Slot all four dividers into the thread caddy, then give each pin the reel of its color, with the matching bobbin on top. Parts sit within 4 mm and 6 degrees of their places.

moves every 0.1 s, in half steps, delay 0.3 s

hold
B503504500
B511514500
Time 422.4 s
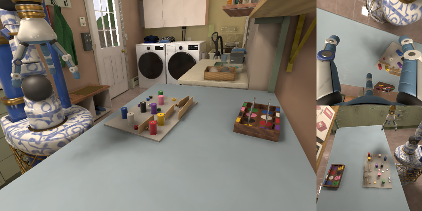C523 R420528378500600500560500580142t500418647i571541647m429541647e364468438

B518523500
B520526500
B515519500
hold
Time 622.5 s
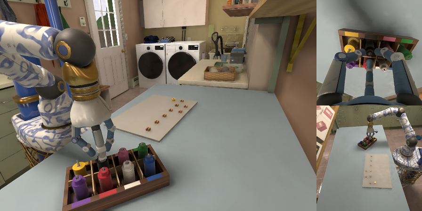C523 R459570343501600501600499497030t500479646i520513647m481512647e381500369

R545502600500474500500
R545506600500470500500
R545508600502468500500e545502506
R548508602502468500500e548508505
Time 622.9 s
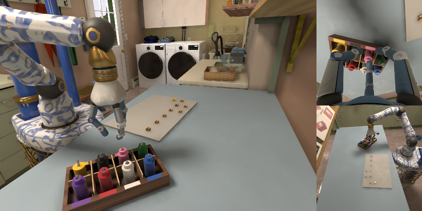C523 R467565361500600500599500511037t500474646i523513646m477514647e387496372

R548506602502466500500i499500500e556506509
R548506602500464500500e561506512
R545506600500464500500e563508515
R545506600502464500500e566510519
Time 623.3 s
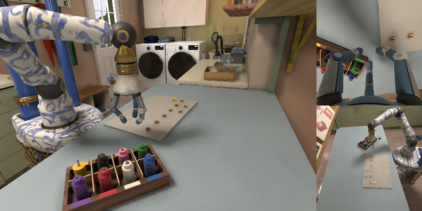C523 R476567380500600500595500531037t500474646i523513646m477514647e396495375

R548506602502464500500e570514524
R547506600501464498500e571516528
R547506600501464498500e574518533
R548506602502464500500e576520541
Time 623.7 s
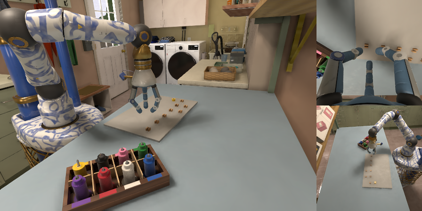C523 R487568406499600500581501558036t500474646i522513646m477514647e411497379

R548506602500464500500e575522547
R547506600500466498500e573524552
R547506600501468498500e570526559
R547508600502470500500e565528564
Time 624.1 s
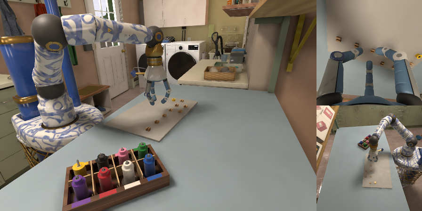C523 R497570428499600500563500578036t500474646i522513646m477514647e427501387

R547512600500472500500e565532573
R547516600500474498500e560536576
R544528594501476498500
R539540583501480498500
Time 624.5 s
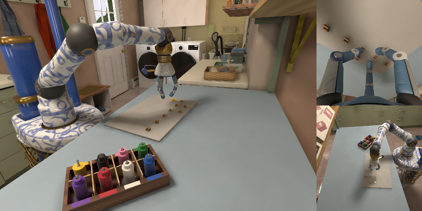C523 R507572450498600500542501591036t500474646i522513646m477514647e443506400

R528546557501488498500
R515544529
R506528509501498498500
hold
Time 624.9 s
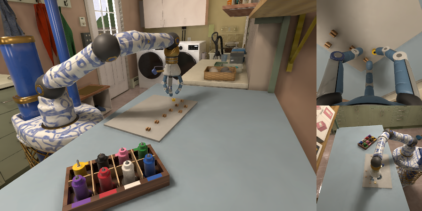C523 R516578470498600500525501597036t500474646i522513646m477514647e455515417

hold
hold
hold
hold
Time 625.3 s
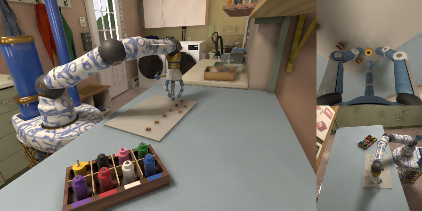C523 R518585475499600500522500597036t500474646i522513646m477514647e457518420

R498508499t500505500i497498501m505497500
R496518499500502500500
R496518499i496498500
R498512499t500505500i495497500m505497500
R500506500t500505500i495497500m505497500
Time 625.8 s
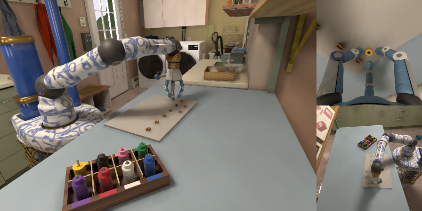C523 R518585474499600500522500597035t500475646i522513646m478513647e457518420

Ri495497500m505497500
Rt500505500i495497499m505496499
Rt500505500i495497499m506496499
Ri495497500
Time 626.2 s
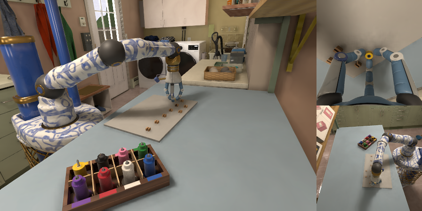C523 R518588474500600500523500597023t500481646i517510647m483510647e457519419

Rt500502499i497498499m505497498
Rt500507496i490495494m511494494
Rt500511493i485491490m516490490
Rt500512493i484491489m517490489
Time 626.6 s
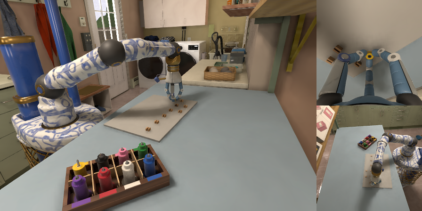C523 R518588474500600500523500597016t500485647i514508647m485509648e457519419

Ri485492491
R498498499i485493491m516490490
R498478499i485494492
R497452495e493486498
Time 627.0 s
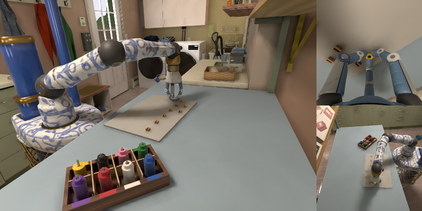C523 R518588474500600500523500597013t500486646i512506646m487508647e457519419

R486434475500506500500
R473430449500510500500
R459442426500516500500
R452462413498520500500e445460427
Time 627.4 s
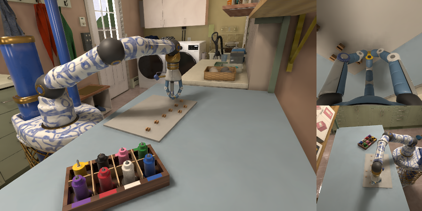C523 R517583474499600500523500597013t500486646i512506646m487508646e456517419

R448476404499524502500e440466422
R448486404500524502500e434468425
R447490402500526502500e430470431
R445494400500530502500e425474438
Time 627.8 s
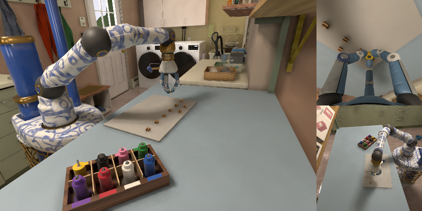C523 R510571459500600500534500594013t500486646i512506646m487508646e447507406

R445496402499532502500e423476445
R445494400499532502500i484495492m516489491e422478451
R447494402500532502500e422480457
R447494402500532502500e421482464
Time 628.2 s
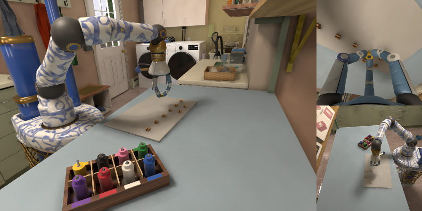C523 R499568438501600501552499586013t500486646i512506646m487508646e431501391

R448494404499532502500e423486470
R447494402498534500500e424488475
R450494405500534500500i486493492m518490489e425490481
R450494405500534502500e430492484
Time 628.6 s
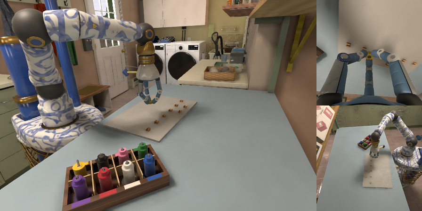C523 R487567417500600501570499571013t500487645i511507646m486508647e414496381

R450492403499532502500e433494488
R448492404498532500500e436496491
R448492404498532500500e439498494
R450494405500530500500e446500497
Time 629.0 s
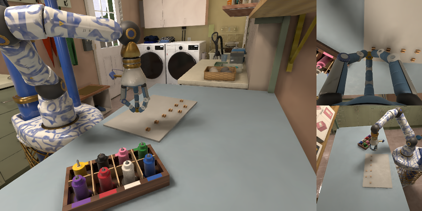C523 R477565395500600501586499551013t500487645i512507646m486508647e397494376

R450494403500530500500e452504495
R448492404499528502500e456506496
R450494405499526502500e464506496
R450498403498524500500e468510494
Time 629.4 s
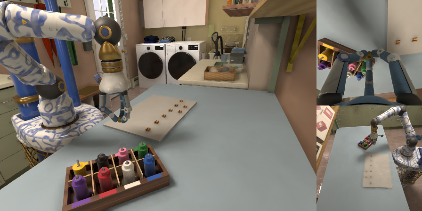C523 R466564374501600501596499529013t500487645i512507646m486508647e383494374

R450504405498522500500e471514491
R454510412500520500500e477516489
R465518434500514500500e485516487
R477526456498508500500e489516488
